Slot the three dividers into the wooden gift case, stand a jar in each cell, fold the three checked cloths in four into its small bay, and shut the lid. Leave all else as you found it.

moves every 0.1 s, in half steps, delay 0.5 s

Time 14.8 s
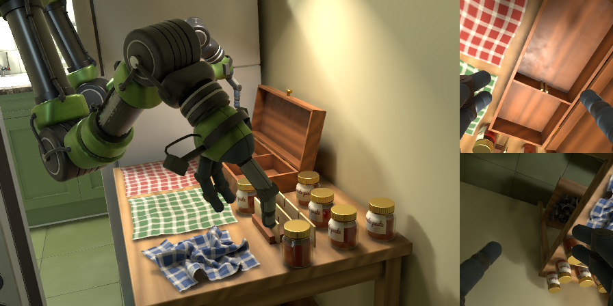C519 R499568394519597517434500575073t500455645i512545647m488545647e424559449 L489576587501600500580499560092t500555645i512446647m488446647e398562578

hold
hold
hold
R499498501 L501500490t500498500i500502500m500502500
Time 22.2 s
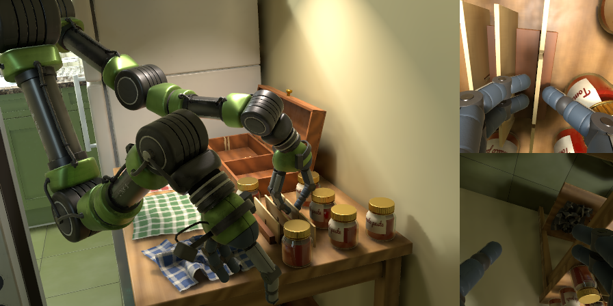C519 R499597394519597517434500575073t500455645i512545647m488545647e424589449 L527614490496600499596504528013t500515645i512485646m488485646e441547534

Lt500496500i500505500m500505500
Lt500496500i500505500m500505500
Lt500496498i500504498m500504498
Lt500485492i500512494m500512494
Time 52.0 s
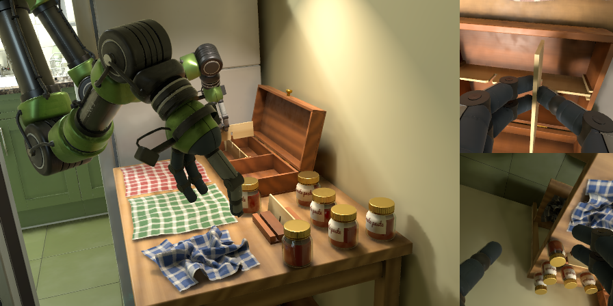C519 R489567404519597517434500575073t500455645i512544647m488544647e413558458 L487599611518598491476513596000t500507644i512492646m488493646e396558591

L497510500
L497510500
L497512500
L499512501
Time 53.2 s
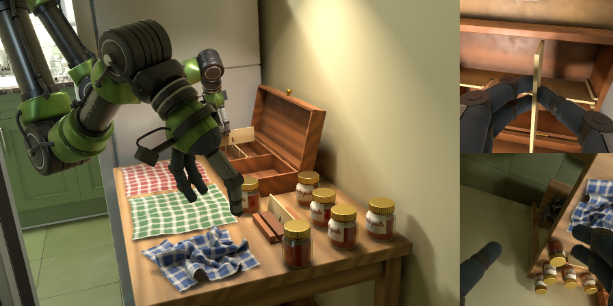C519 R489567404519597517434500575073t500455645i512544647m488544647e413558458 L487604611517598491476513596000t500507644i512492646m488493646e396558591

hold
hold
L499502501500500503500
hold
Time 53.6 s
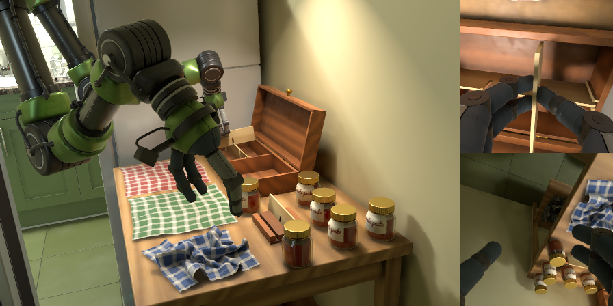C519 R489567404519597517434500575073t500455645i512544647m488544647e413558458 L487604611517598491476513596000t500507644i512492646m488493645e396558591

L499502501500500506500
L499504501500502508500i500523487
hold
L499506501499502507500
L496510501
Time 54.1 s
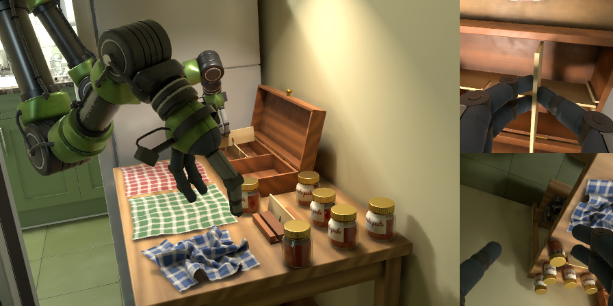C519 R489567404519597517434500575073t500455645i512544647m488544647e413558458 L487605611517598490475514596000t500507644i512492646m488493645e396558592

L496512501500500503500
L496516501
L497516500
L497518500
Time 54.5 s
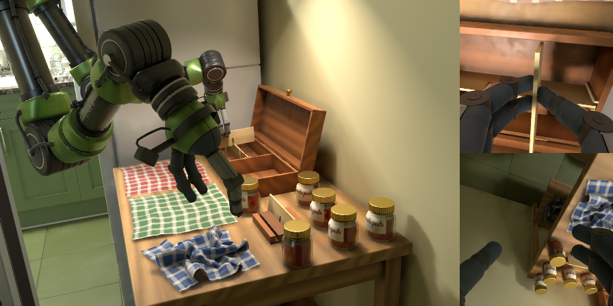C519 R489567404519597517434500575073t500455645i512544647m488544647e413558458 L487605611513599490476513596000t500507644i512492646m488493645e398557592

L497516500
L497518500
L497516500
L497516500
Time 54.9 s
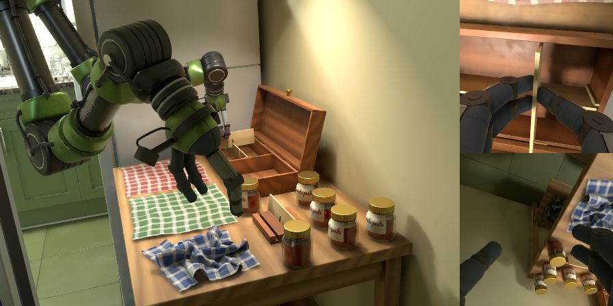C519 R489567404519597517434500575073t500455645i512544647m488544647e413558458 L487606611512599490476512596000t500507644i512492646m488493645e399557592

L497512503
hold
hold
L497504500t500477487m500522488
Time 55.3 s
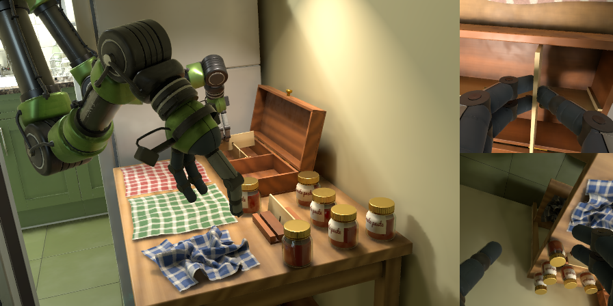C519 R489567404519597517434500575073t500455645i512544647m488544647e413558458 L487608611512599491476512596000t500507644i512492646m488493645e399557592

hold
hold
L497502500499500501500
L497504500499500504500
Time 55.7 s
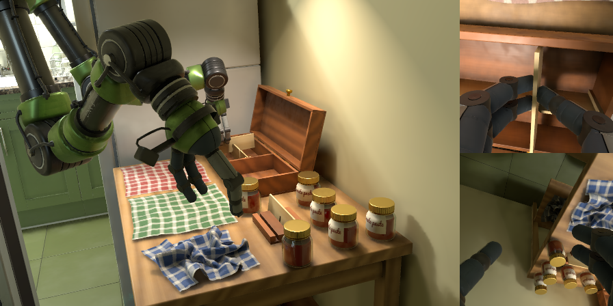C519 R489567404519597517434500575073t500455645i512544647m488544647e413558458 L487610611512599491476512596000t500507644i512492646m488493645e399557592

L497504500497502506500
L499506501497502506500
L499508501
L496510501499500504500
L496512501i500524486
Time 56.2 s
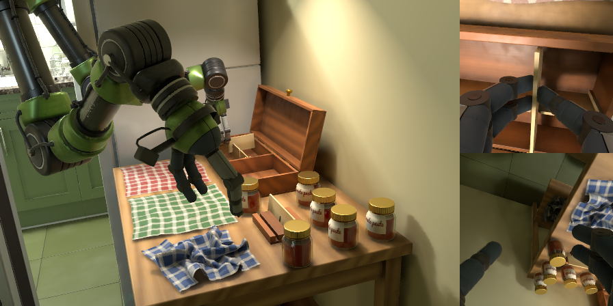C519 R489567404519597517434500575073t500455645i512544647m488544647e413558458 L487610611512599491475512596000t500507644i512492646m488493645e399557592

L496512501
L497514500
L497514500
L497516500
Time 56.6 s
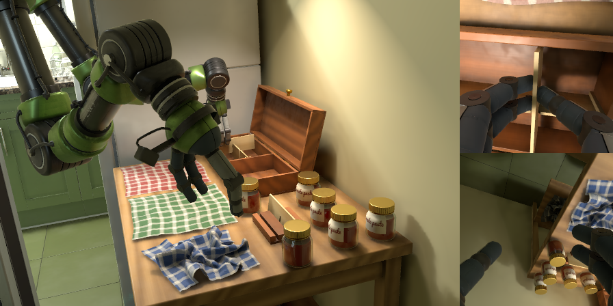C519 R489567404519597517434500575073t500455645i512544647m488544647e413558458 L487611611510599490476513596000t500507644i512492646m488493645e400556592

L496516501
L496514501
L496512501
hold
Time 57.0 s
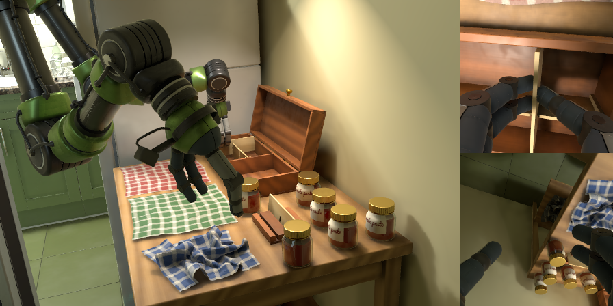C519 R489567404519597517434500575073t500455645i512544647m488544647e413558458 L487612611509599490476512596000t500507644i512492646m488493645e400556592

hold
hold
L496502499
Lt500482491i500519490m500517492
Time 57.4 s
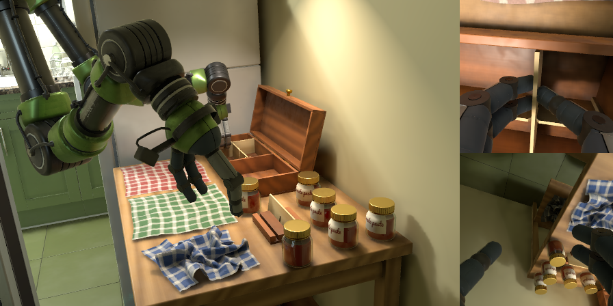C519 R489567404519597517434500575073t500455645i512544647m488544647e413558458 L487614611509599489475512596000t500507644i512492646m488493645e400556592

Lt500494497i500507497m500506498
Lt500501500i500499500m500499500
L496502501t500502500i500498500m500498500
Lt500503500i500497500m500497500
Lt500503500i500496500m500496500
Lt500506500i500495500m500494500
Lm500495501
Lt500504501
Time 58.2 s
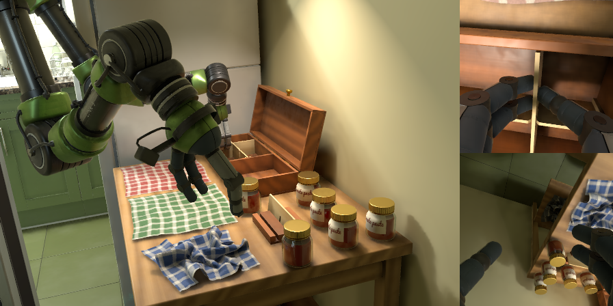C519 R489567404519597517434500575073t500455645i512544647m488544647e413558458 L487615611509599489475512596000t500509645i512491646m488492646e400556592

hold
L497496500i500499501
L497488500
L497476500
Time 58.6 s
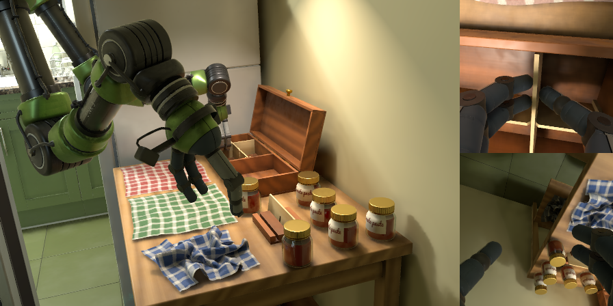C519 R489567404519597517434500575073t500455645i512544647m488544647e413558458 L487615611508599489476512596008t500513645i512487646m488488646e400556592

L499464501
L499454501
L499454501
L497460503
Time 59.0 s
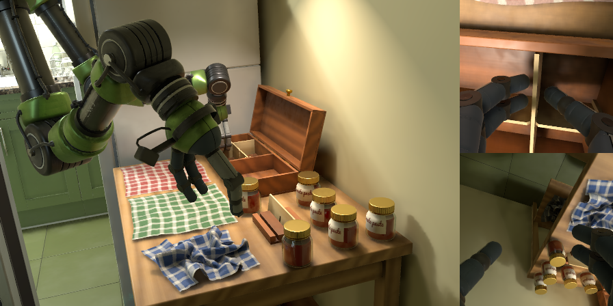C519 R489567404519597517434500575073t500455645i512544647m488544647e413558458 L487615611508599489475512596015t500517646i512484646m488485646e400556592

L496474501
hold
hold
L499498501
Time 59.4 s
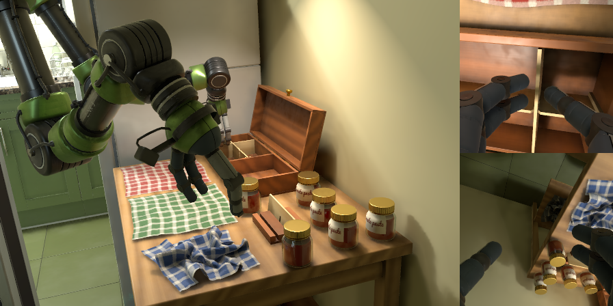C519 R489567404519597517434500575073t500455645i512544647m488544647e413558458 L487609611508599489476512596015t500517646i512484647m488485646e400556592

hold
hold
hold
L500496492499504499500t500502500i500498500m500498500
